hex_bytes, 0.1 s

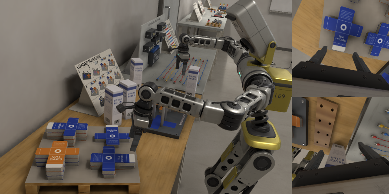R 276 603 1833, 0 100 0, -23 0 97, 110. L 3 608 956, -20 98 -2, -11 0 99, 82. Base. Camera 771, 4 40 91, 100 -9 0

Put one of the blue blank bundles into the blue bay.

80080080080080080000D7FC7F485F800800800423800800800
